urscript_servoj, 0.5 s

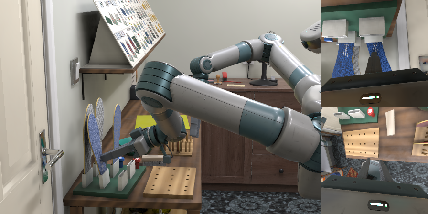R joints 129 53 -123 115 125 -62 46, 524 -213 948, -1 38 -92, 6 -92 -38, 34. L joints 115 17 -127 115 34 -76 -50, 744 84 928, 90 7 -44, -13 98 -11, 0. Torso joints 562. Base. Camera 54 1469 1446, 33 -92 -22, -94 -34 -1
servoj([2.2437, 0.9177, -2.1533, 2.0158, 2.1741, -1.0835, 0.8006]) # right
rq_move(188) # right
servoj([1.9995, 0.3023, -2.2222, 2.0061, 0.5872, -1.3237, -0.8713]) # left
rq_move(255) # left
set_torso([0.562])
set_base([0.000, 0.000, 0.0000])

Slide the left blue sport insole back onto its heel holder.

servoj([1.9662, 0.3109, -2.1783, 1.9948, 0.5917, -1.3582, -0.9413]) # left
set_base([0.000, 0.000, -0.0003])
